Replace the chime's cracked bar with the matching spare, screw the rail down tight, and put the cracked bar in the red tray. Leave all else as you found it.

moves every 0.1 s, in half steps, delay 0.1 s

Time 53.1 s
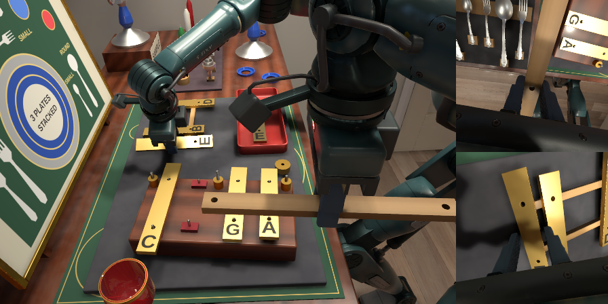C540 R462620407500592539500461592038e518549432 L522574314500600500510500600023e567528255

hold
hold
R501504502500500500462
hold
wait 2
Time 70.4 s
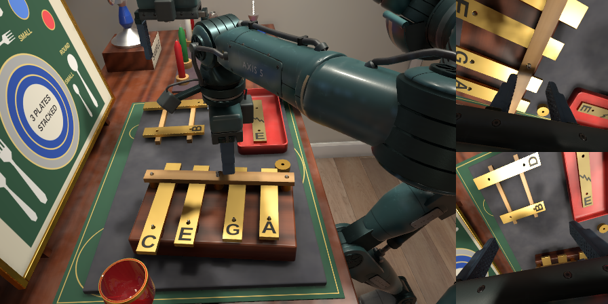C540 R469574419500600500599500490110e532527459 L498598368500600500481500598045e539538305

L586496551500430500500
L588512550500428500500
L580526548502428499500
L562548538502430499500
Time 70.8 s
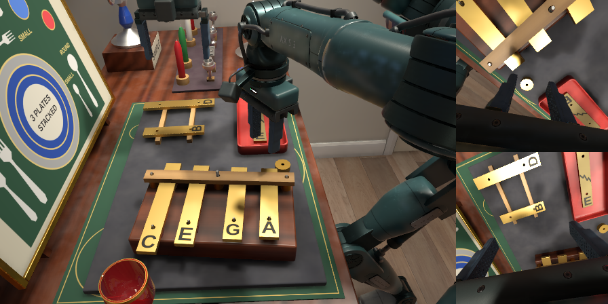C540 R470574419500600500599500490110e532527459 L513599377500600500441500581045e540533307

L542562524502436499500e497508523
L523556512502452499500
L510538506500470500500
L502520503500486500500
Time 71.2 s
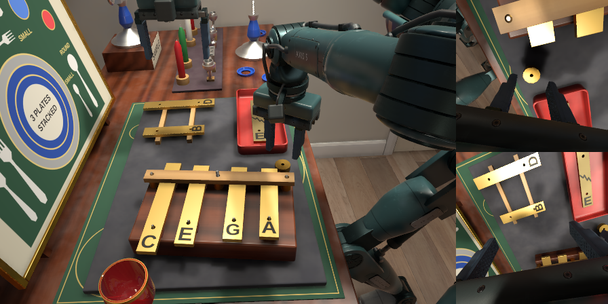C540 R469574419500600500599500490110e532527459 L521610382500600500414500551045e539534311

hold
hold
L499502498
L500508500500496500500
L500516500500492500500
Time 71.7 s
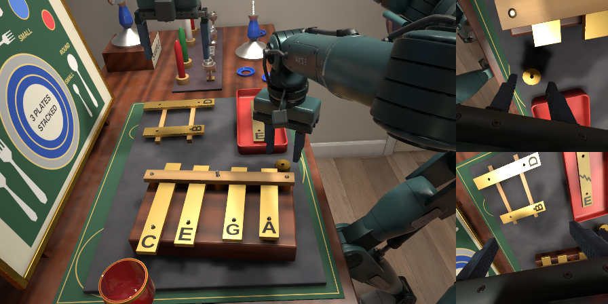C540 R469574419500600500599500490110e532527459 L521611382500600500412500548045e539535312

L500528500500490500500
L500536500500488500500
L500538500
L500532500500496500500
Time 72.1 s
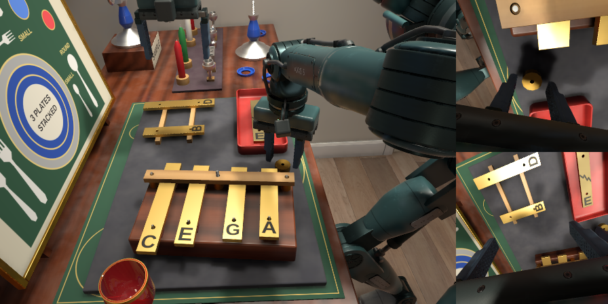C540 R469574419500600500599500490110e532527459 L521617382500600500409500542045e538538313

L500520500
L500510500
L500504500
hold
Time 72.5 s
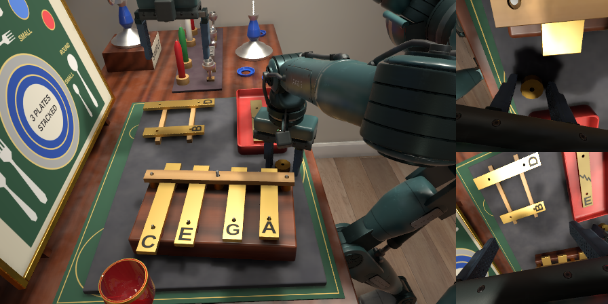C540 R469574419500600500599500490110e532527459 L521621382500600500408500540045e538540314

L500500500500500500460
L500500500500500500460
L500500500500500500460
hold
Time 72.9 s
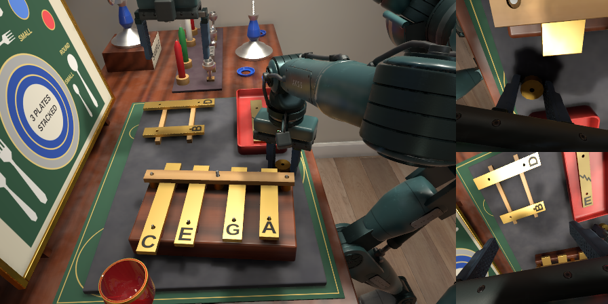C540 R469574419500600500599500490110e532527459 L521622382500600500408500540031e538541314

hold
hold
L500490500
L500478500
L500454500e508468493
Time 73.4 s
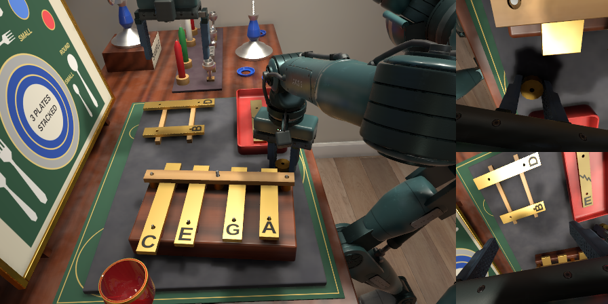C540 R469574419500600500599500490110e532527459 L521620382500600500408500540030e538540314

L499432498500496500500
L491412493500490500500
L480410486500484500500
L458424476500476500500
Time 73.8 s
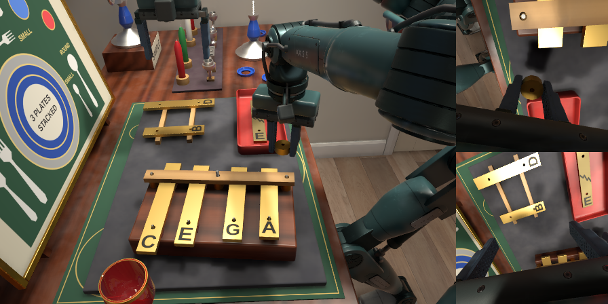C540 R469574419500600500599500490110e532527459 L520606381500600500407500536030e540533312

L439446464500470500500
L422470455502468499500
L412488450500468500500e498506489
L411500448500468500500e497510495
